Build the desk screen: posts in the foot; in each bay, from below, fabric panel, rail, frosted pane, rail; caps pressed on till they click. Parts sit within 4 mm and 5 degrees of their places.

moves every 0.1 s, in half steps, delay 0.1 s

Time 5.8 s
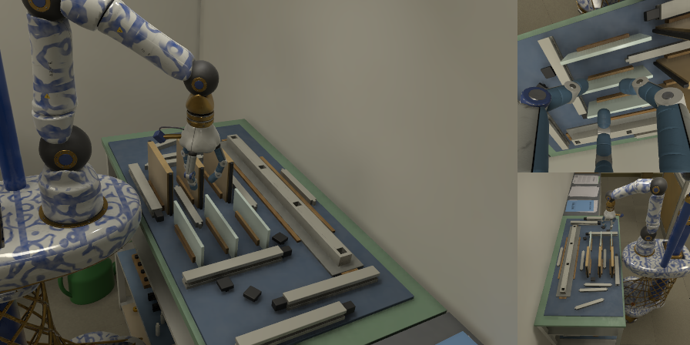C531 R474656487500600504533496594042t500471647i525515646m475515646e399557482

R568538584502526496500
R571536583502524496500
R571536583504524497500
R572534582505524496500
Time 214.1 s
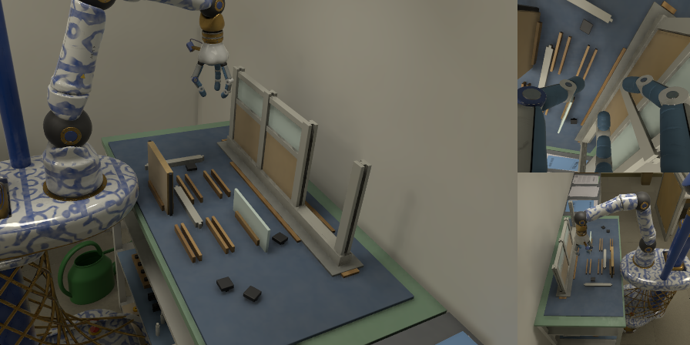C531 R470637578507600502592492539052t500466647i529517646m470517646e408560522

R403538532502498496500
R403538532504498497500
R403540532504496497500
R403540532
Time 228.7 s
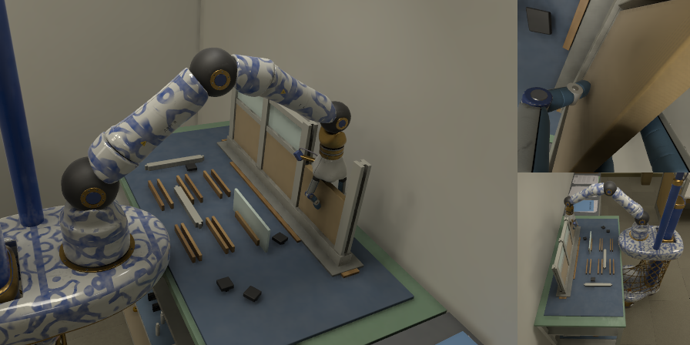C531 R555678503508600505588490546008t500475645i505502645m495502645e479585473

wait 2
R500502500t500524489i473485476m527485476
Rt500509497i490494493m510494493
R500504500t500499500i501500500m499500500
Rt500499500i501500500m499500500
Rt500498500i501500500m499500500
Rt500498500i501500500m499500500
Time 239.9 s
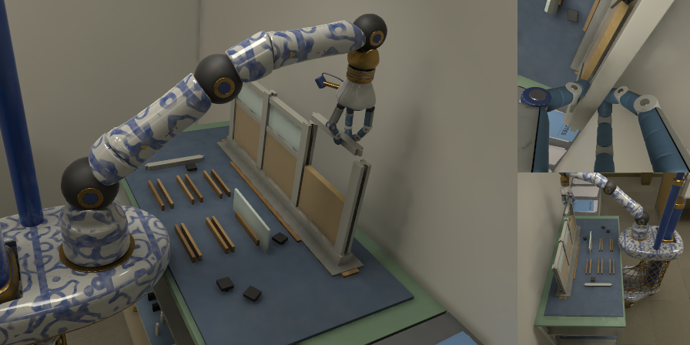C531 R558626496503600508589494546011t500473646i505505645m495505645e482586467

R500514500
R500512500499500502500
R502508496
R503508495499500502500
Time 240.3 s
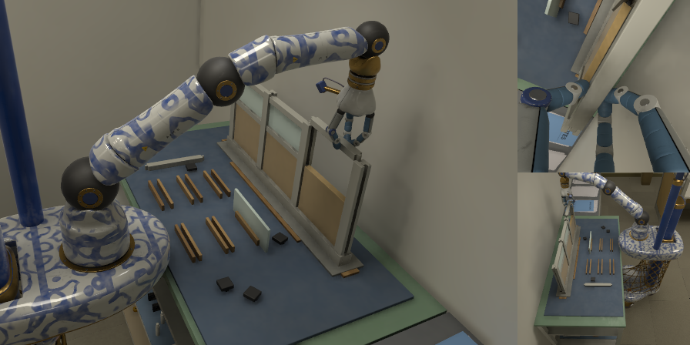C531 R558629496500600508589496546011t500473646i505505645m495505645e483587467

R502508496498500504500
R501510498
R499510502497500501500
R498504504496500500500
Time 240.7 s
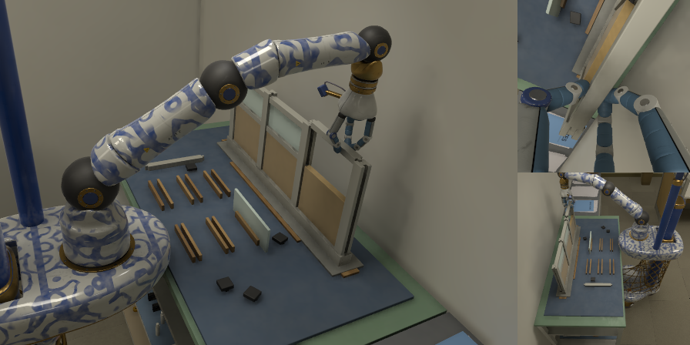C531 R559632495498600507589498546011t500473646i505505645m495505645e485589467

R498502504496500500500
R500500500
hold
hold
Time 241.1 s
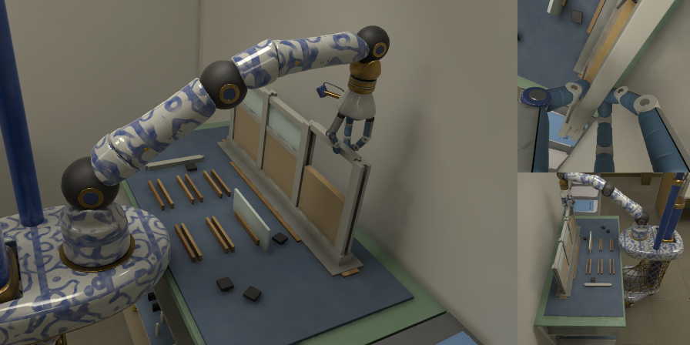C531 R559632495498600504589500546011t500473646i505505645m495505645e485589469

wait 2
R500508500
R500520500499500502500
R499538502496500503500
R499552502496500503500
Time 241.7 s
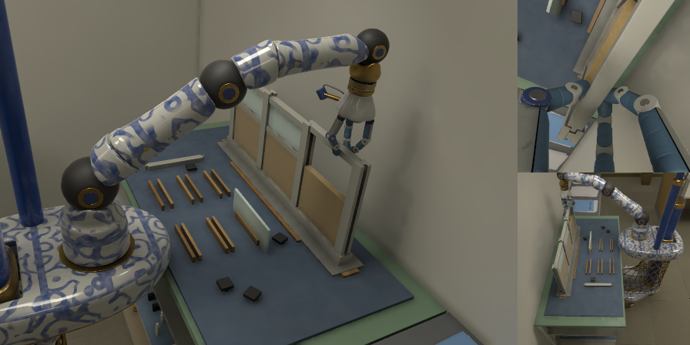C531 R559634495498600504589500546011t500473646i505505645m495505645e484589469

R500562500
R500568500
R500564500
R498556499
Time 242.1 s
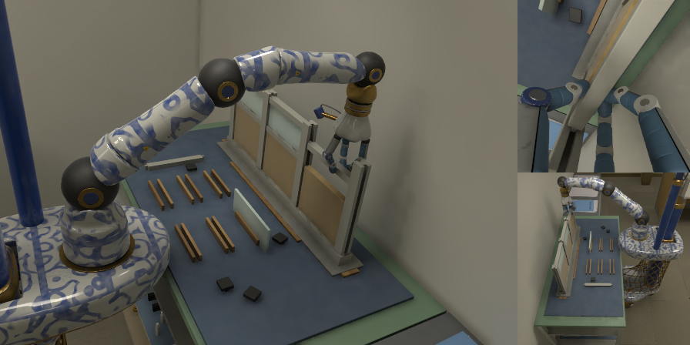C531 R559648495496600502589502546011t500473646i505505645m495505645e484588469

R498540499
R500524500
R500514500
R500510500
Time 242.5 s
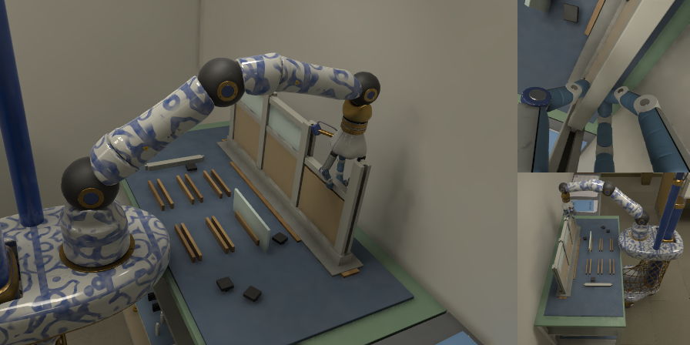C531 R559658495497600502589502546011t500473646i505505645m495505645e484588469

hold
hold
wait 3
R499502497
hold
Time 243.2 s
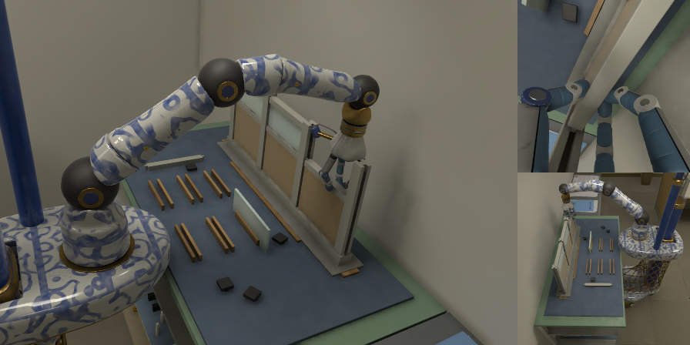C531 R559659495497600502589502546011t500473646i505505645m495505644e484588469

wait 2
R500504500t500516494i481488486m518488487
Rt500500501i499500500m501500500
R500506500t500499500i501500500m499500500
Rt500499500i501501500m499501500
Rt500499499i501500499m499500499
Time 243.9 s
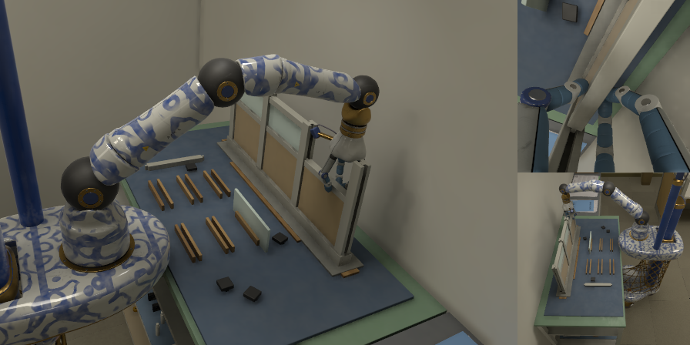C531 R559659495497600502589502546016t500471646i507506646m493506646e484588469

Rt500498499i502501499m498501499
Rt500491500i512505500m488506500
Rt500485500i525512500m476512501
Rt500489501
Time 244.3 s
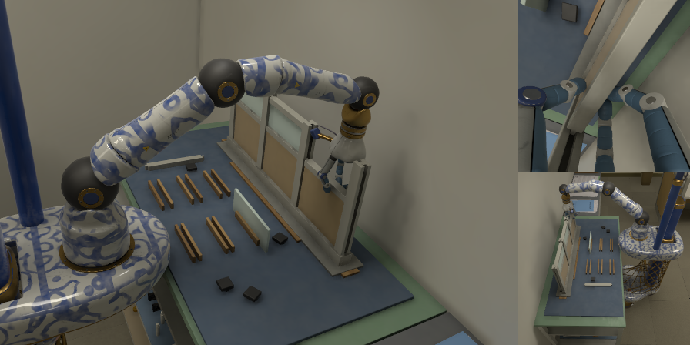C531 R559660495497600502589502546027t500466646i512509645m488509645e484589469

R500496500t500495500i514507500m486506501
R500486500t500502501i505502501
R498474499t500502500i498499501m502498501
R498456499t500507500i493496500m508496500
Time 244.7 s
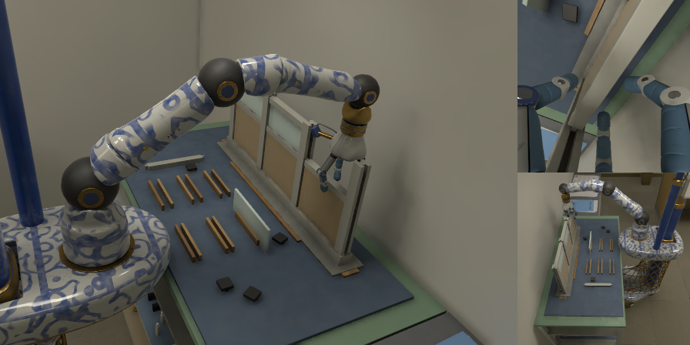C531 R559658495497600502589502546058t500458647i530518646m470517646e484588469

R498438499t500511500i491495500m509495500
R500420500t500512500i496497500m505498500
R498408499t500512500i496498500m504498500
R488414501501500498500t500503499i495497498m505497498
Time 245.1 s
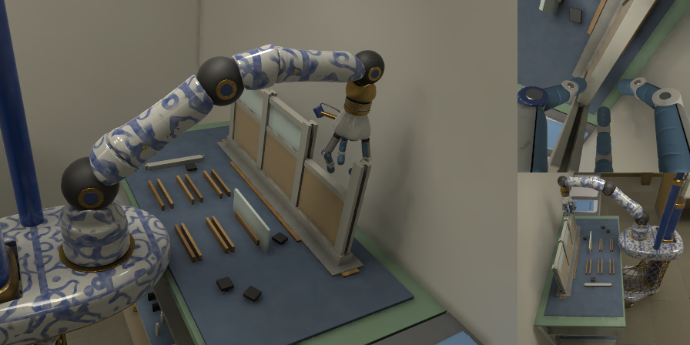C531 R558642495497600503589501546039t500470647i523513646m478513646e483588469

R475428505502500496500t500512495i481489492m518489492
R457452509503500495500t500501500i499500500m500499500
R442482512504500493500t500509498i492495497m508495497
R424512514503500490500t500496503i509505504m491505504
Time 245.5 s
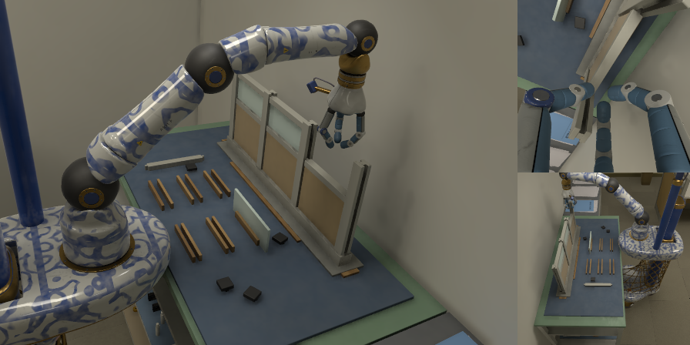C531 R552630497501600504589497546020t500478645i514508643m486508643e477581468

R415536515504502488500t500498502
R415554515505500487500
R420568514504500488500
R428578511505500491500
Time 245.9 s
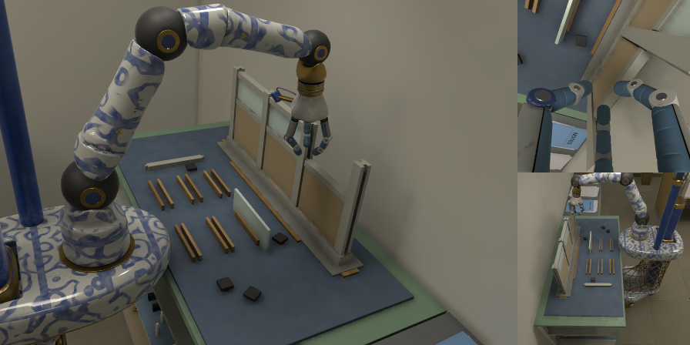C531 R534639500511599508588487545031t500476647i520512646m480511646e456565463

R434586510504500493500
R435590511502500492500
R440590511503500490500
R444588511504500493500
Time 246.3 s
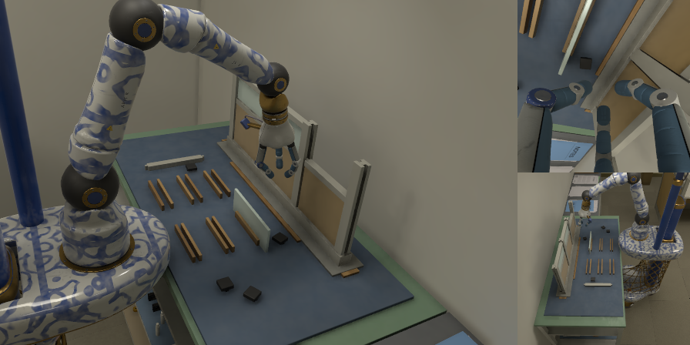C531 R519659503518598510587479545032t500476647i521512646m479512646e445561461

R448584508503500495500
R458572507503500495500
R468558505503500495500
R480540503
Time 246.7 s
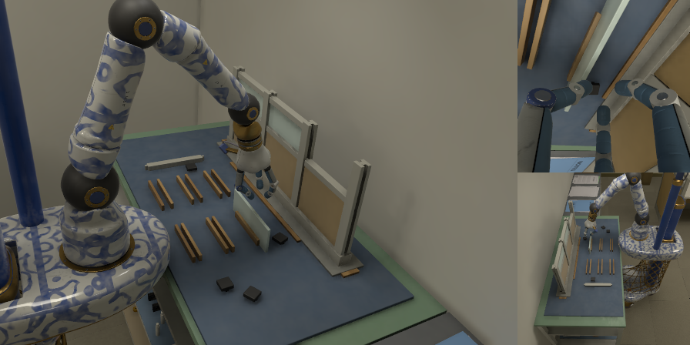C531 R509676505523597512586474544032t500476647i521512646m479512646e444561463

R490526502
R497512501
hold
hold
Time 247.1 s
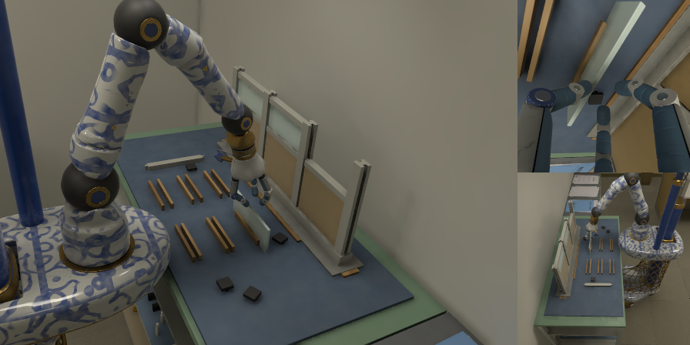C531 R507681505524596512586473544032t500476647i521512646m479512646e446562465

R500508500
R500518500
R500530500
R500542500t500504499i498499500m502499500
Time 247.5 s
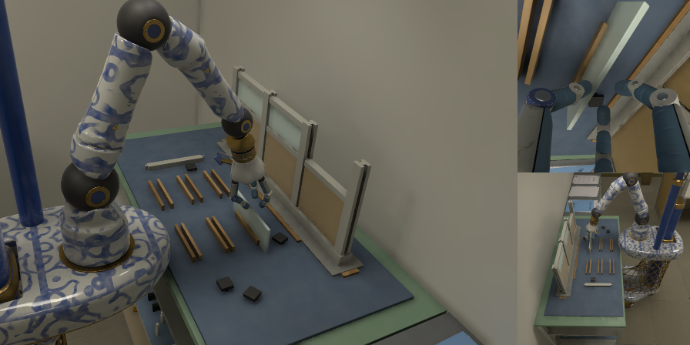C531 R507684505524596512586473544032t500476647i521512646m479512646e447563466

R500546500t500506499i496498500m504498500
R500544500t500506500
R500534500t500504500i496498500m504498500
R500520500t500504500i496498500m504498500
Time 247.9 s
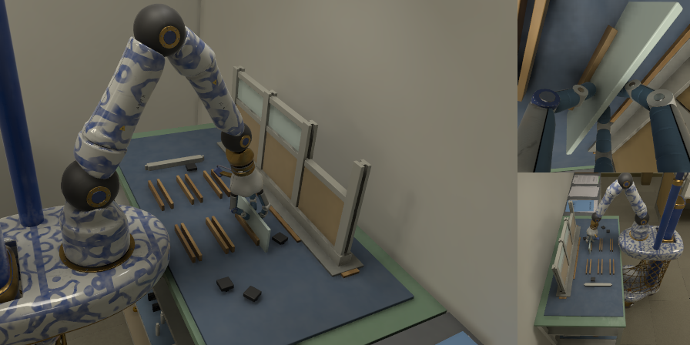C531 R507693505523596512586474544025t500481646i518511646m482510646e453566471

R500508500501500498500t500505500i496498500m504498500
Rt500499500i496498500m504498500
Rt500498500i496497500m504498500
Rt500498500i496497500m504498500
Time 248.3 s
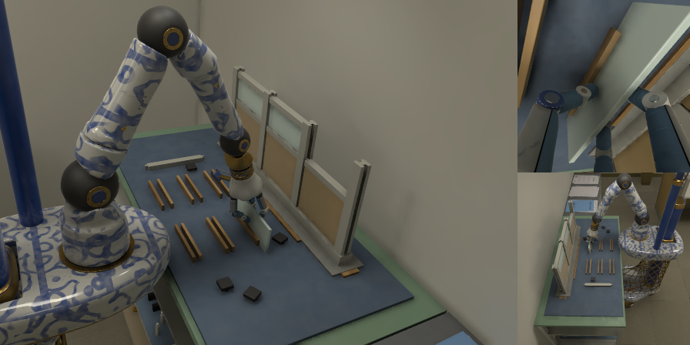C531 R507695505524596513586473544016t500483647i513508647m487508647e455567472

Ri496497500m504497500
Ri496498500m504497500
Ri495498500m504497500
Ri495497500m505497500
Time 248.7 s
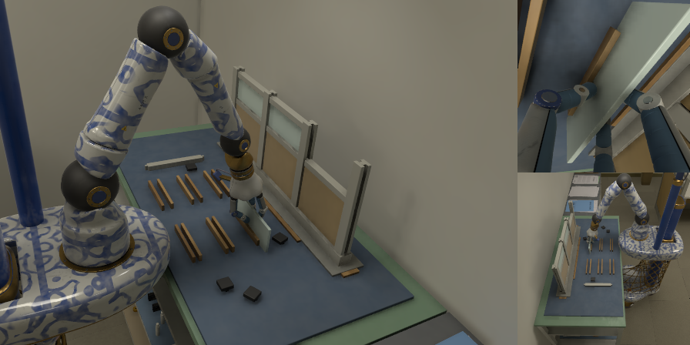C531 R507695505524596513586473544011t500482647i509505647m491505647e455567472

Ri495497500m505497500
Rt500507497i492495495m508495495
Rt500519490i478487482m522487482
Rt500530482i468481467m533481467
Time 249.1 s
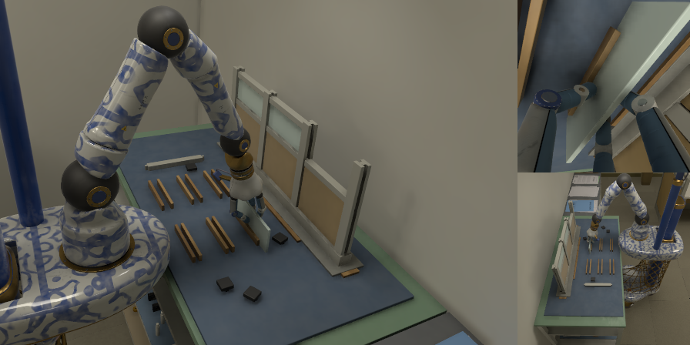C531 R507695505524596513586473544005t500482647i506503647m494503647e455567472

R500500500t500531480i466481464m534481464
Rt500531480m534481465
R502496501
R500488500
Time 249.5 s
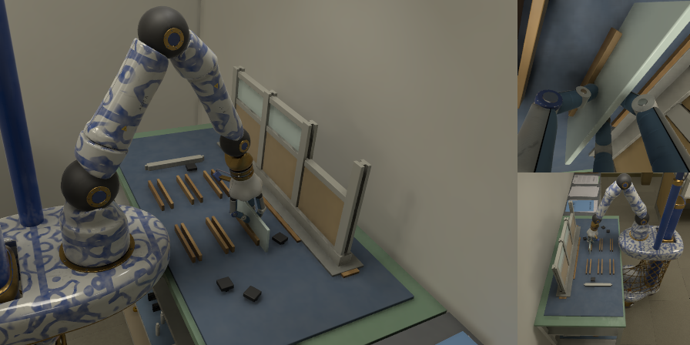C531 R507696505524596513586473544002t500484645i505502645m495502646e455567472

R501478498
R503460499
R507442499
R514422499
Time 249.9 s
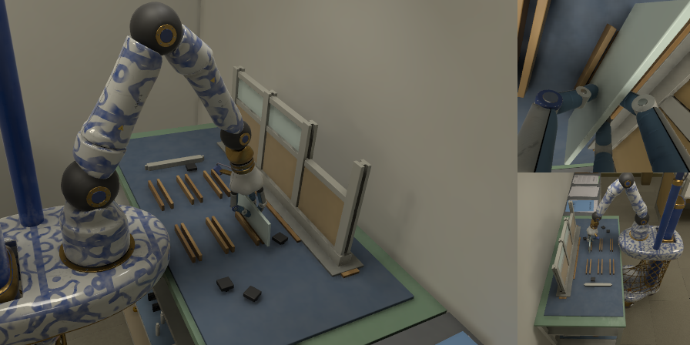C531 R507689505524596513586473544001t500485645i504502645m495502645e452565469

R523408499i467481466
R532402499499500502500
R539400498498500504500
R547400498
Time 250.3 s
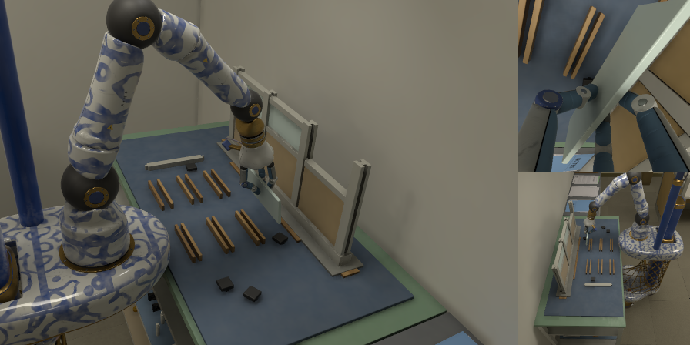C531 R513669505523596513586473544001t500485645i504502645m495502645e443561462

R549400497499500502500
R549400497499500502500
R549402497
R549402497499500502500
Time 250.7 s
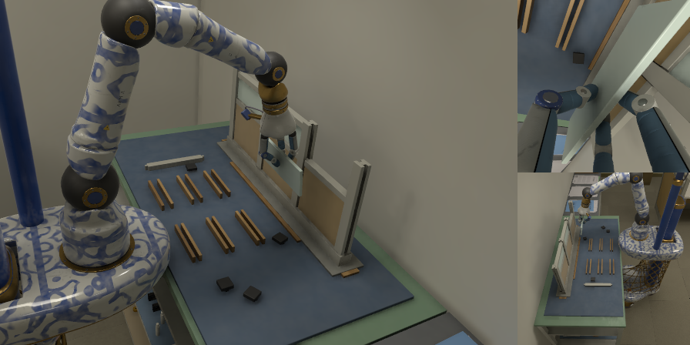C531 R523647504522597512586475544001t500485645i504502645m495502645e442560460

R548404499498500504500
R551408498
R556416496497502501500
R563430497
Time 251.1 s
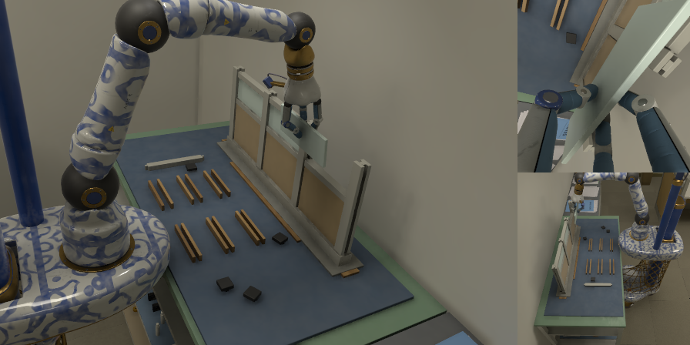C531 R535625503520597511587477545001t500485645i504502645m495502645e448562461

R567446497499500502500
R565466496498500504500
R558482497
R541494499500500500500
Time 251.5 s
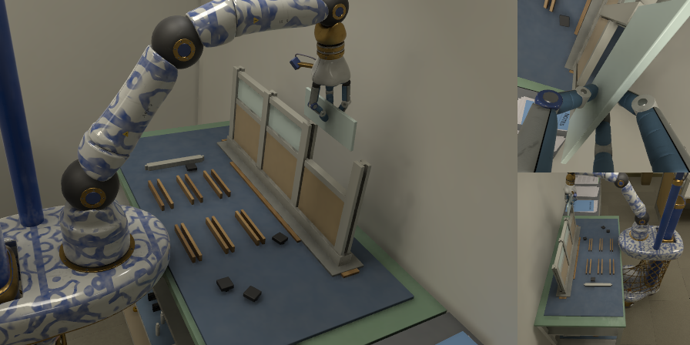C531 R549615503518598509587480545001t500484645i504502645m495502645e462569466

R528498499500500500500
R514498499
hold
hold
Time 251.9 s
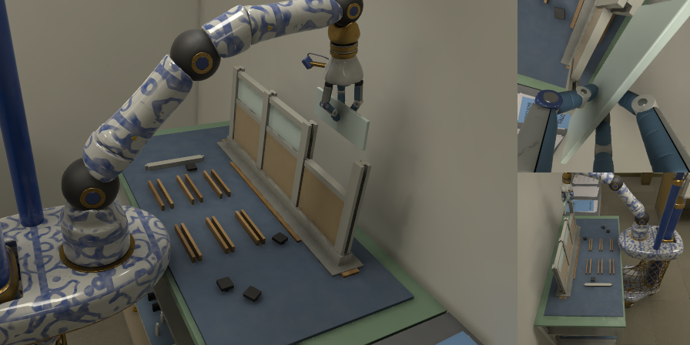C531 R554614502517598509587481545001t500484645i504502645m495502645e470575468

hold
R500508500500500504500
R500516500501498512500
R502518501499498515500
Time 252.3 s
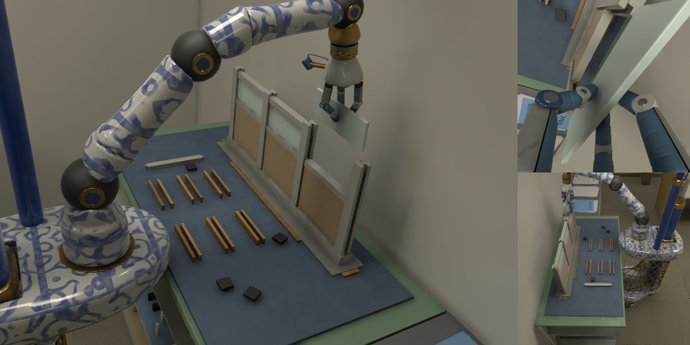C531 R554616503515598509588483545001t500484645i504502645m495502645e471576468

R502516501498498512500
R500514500
R498512499501500503500
R498512499
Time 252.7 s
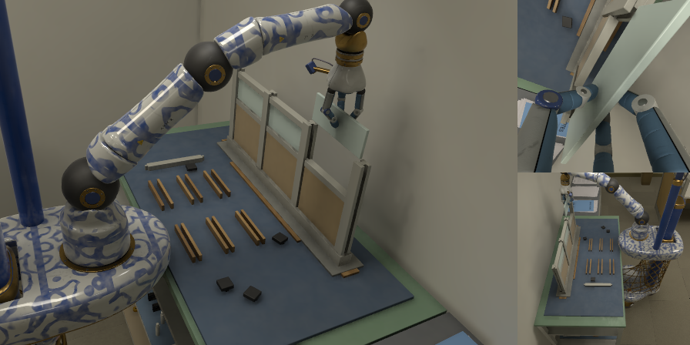C531 R554619503507599509588489546001t500484645i504502645m495502645e477581469

R500512500
R502508496
R503506495
R502508496
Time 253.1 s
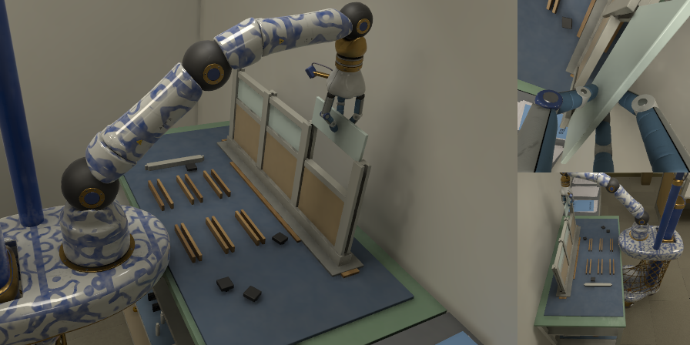C531 R554622502507599509588490546001t500484645i504502645m495502645e476580469

R501510498498500499500
R497506501496500498500
R495504504495500497500
hold
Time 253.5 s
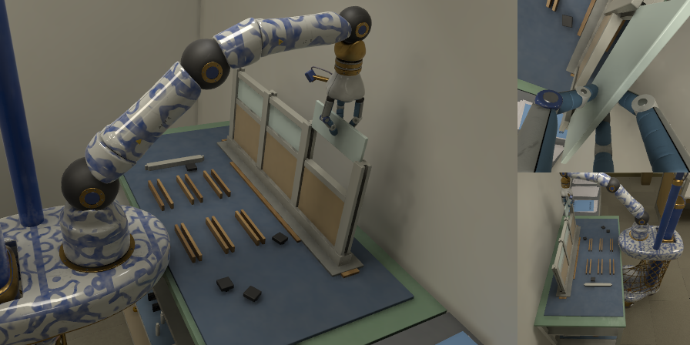C531 R554624502508599507588490546001t500485645i504502645m495502645e475580469

R499500502
hold
hold
R500510500
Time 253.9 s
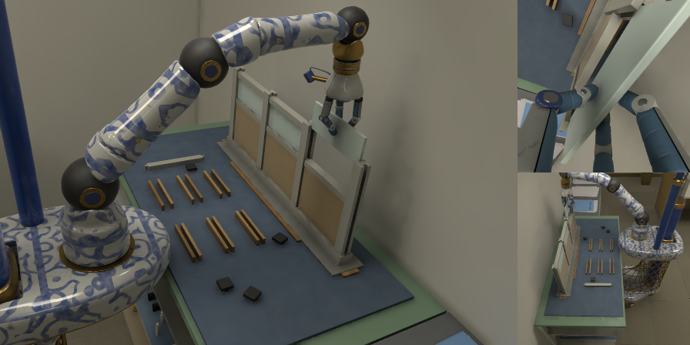C531 R554624502508599506588490546001t500484645i504502645m495502645e475579469

R500526500
R498544499498500499500
R498560499
R499566502498500499500
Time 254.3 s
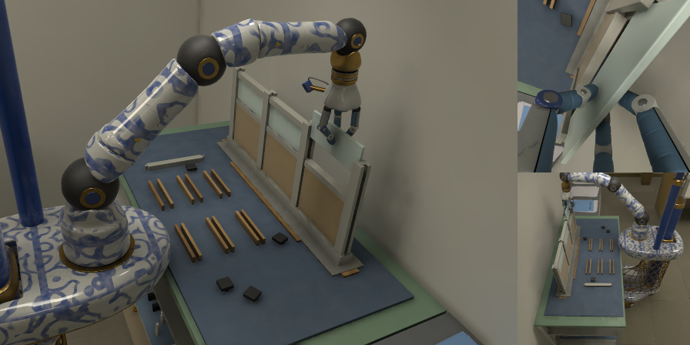C531 R554632502509599505588490546001t500484645i504502645m495502645e473578469

R500564500
R500548500
R498530499
R497518501
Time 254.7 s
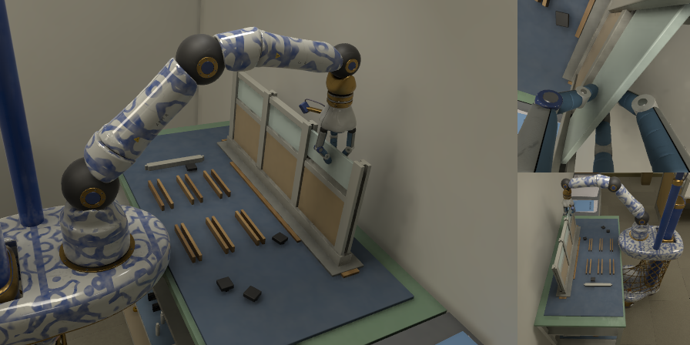C531 R554645502509600505588490546001t500484645i504502645m495502645e473578469

R500510500
R500504500
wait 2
R500504500t500516492i481489486m520489486
Rt500500501i499500500m501500500
R500506500t500499500i501500500m499500500
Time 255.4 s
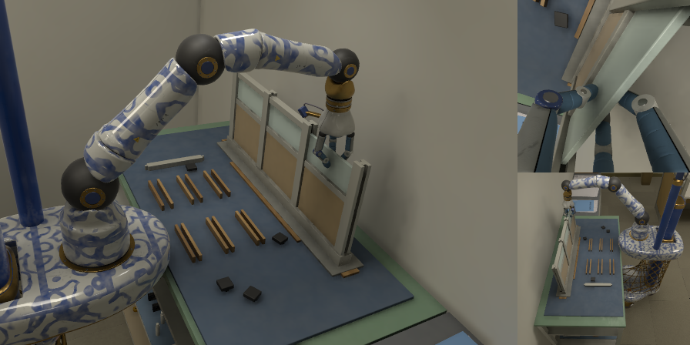C531 R554647503509599505588490546002t500484646i505502645m495502645e473578469

R500506500t500499500i501501500m499501500
Rt500498499i501500499m499500499
Rt500498499i502500499m498500499
Rt500491500i511506500m489506500
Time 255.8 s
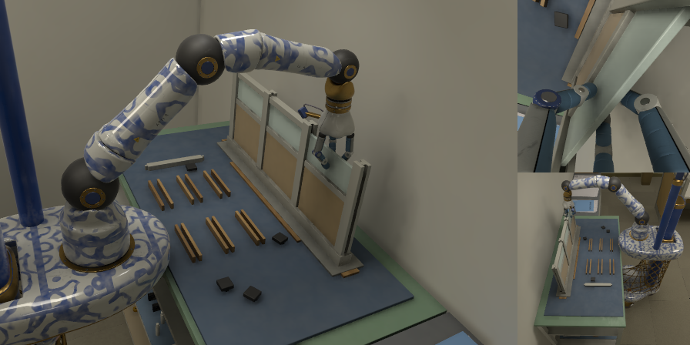C531 R554647503509599505588490546007t500482646i507504646m493504646e473578469

Rt500489501i513507501m487507501
Rt500492501i512507501m488507501
R500496500t500499501i506504501m494504501
R500486500t500496500i507504500m493505500
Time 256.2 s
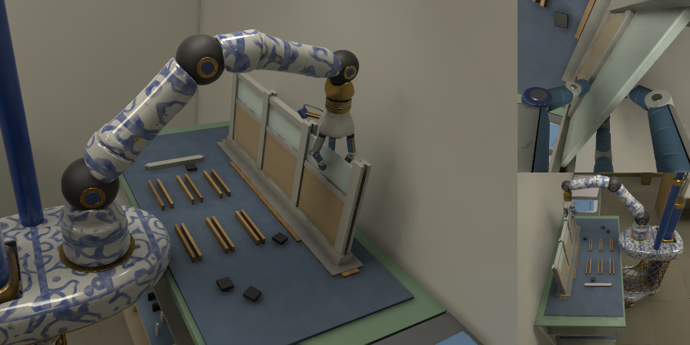C531 R554648503509599505588490546030t500472646i518510646m482510646e473578469

R500474500t500490500i510506500m490506500
R496458503t500491500
R493444505500498500500t500496500i507504500
R481436515500492500500t500501500
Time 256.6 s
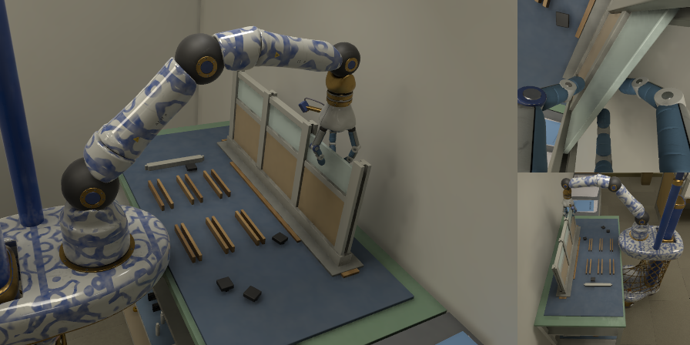C531 R553642503509599505588490546049t500464647i527515646m473515647e472577469

R466432525499486502500m499501500
R449442536499480502500
R436458547499474502500
R423474559499470502500
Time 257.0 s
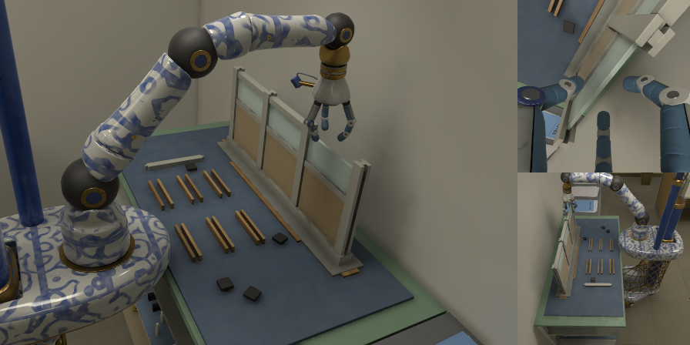C531 R546628508508600505583490555053t500465647i530517646m470517647e468574470

R416488564498466504500
R413502565498466504500
R416512564498466504500
R417522562498466504500
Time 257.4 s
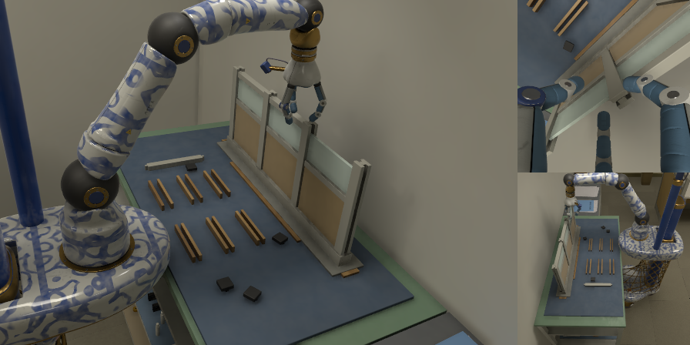C531 R528625522506600506567492574053t500465647i530517646m470517647e458569471

R420532561498468504500
R423544559499470502500
R425554555499470502500
R428558554499470502500
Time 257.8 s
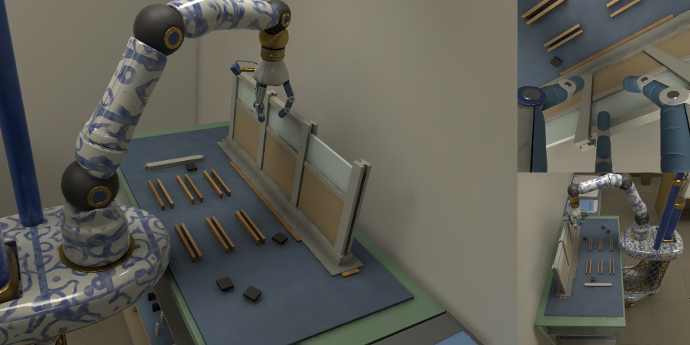C531 R512631534503600505549494587053t500465647i530517646m470517647e452566473

R428560554499470502500
R427560556499470502500
R428562554499472502500
R428562554499472502500
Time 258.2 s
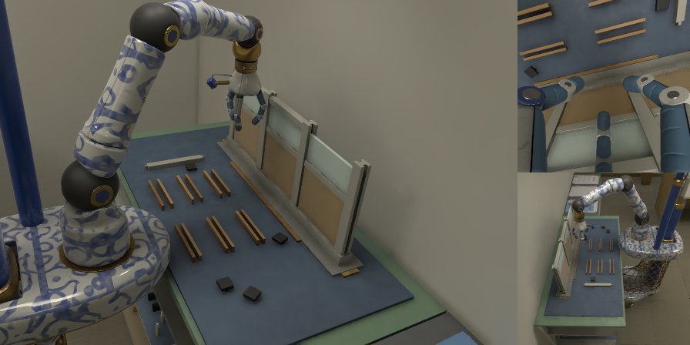C531 R493646548501600504524496597053t500465647i530517646m470517647e450567478

R428562554500470500500
R425562555500470500500
R426562553500472500500
R428562554500472500500
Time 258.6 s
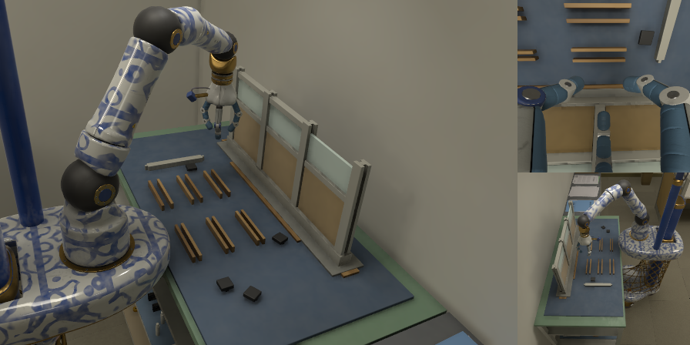C531 R477660560500600503502497600053t500465647i530517646m470517647e449571486

R428562554498472499500
R428562554498472499500
R428562554500470500500
R431560552500472500500
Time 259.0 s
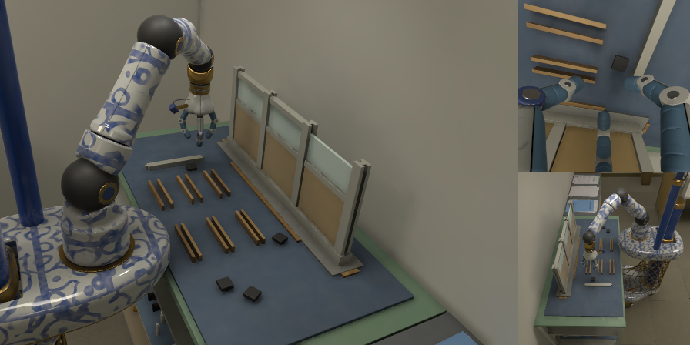C531 R463672571500600501483499599053t500465647i530517646m470517647e448578498

R434556551500474500500
R442548544500478500500
R454538535500482500500
R468526521502488501500
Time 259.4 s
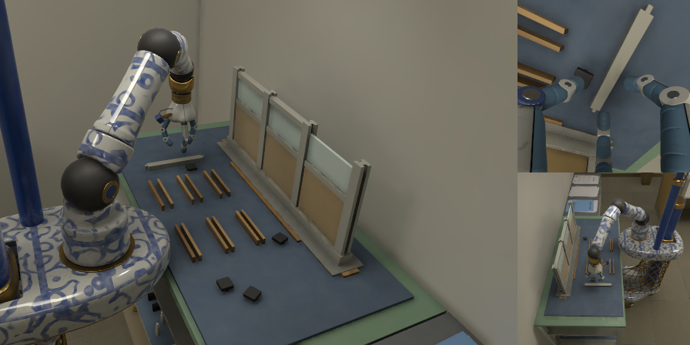C531 R448686582500600499462500593053t500465647i530517646m470517647e445589510

R482516513503492499500
R492506507
hold
hold
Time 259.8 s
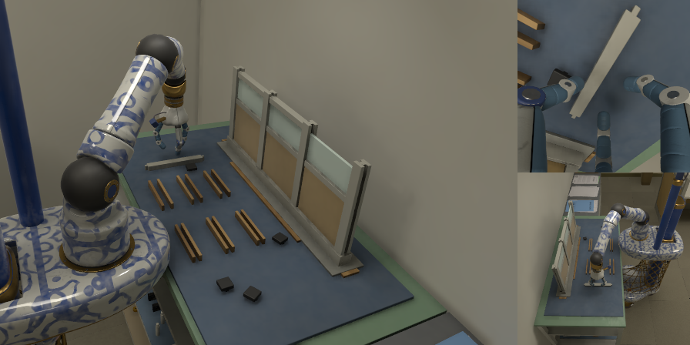C531 R441691587500600500455500589053t500465647i530517646m470517647e443592514

hold
hold
R501506498
R501514498
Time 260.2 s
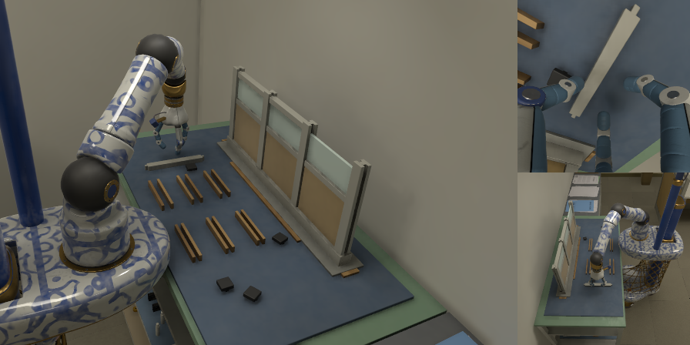C531 R441691587500600500455500589053t500465647i530517646m470517647e444592514

R501526498499498502500
R499536497t500503500i498499500m503498500
R501540498t500505500i496498500m505497500
R501538498t500505500
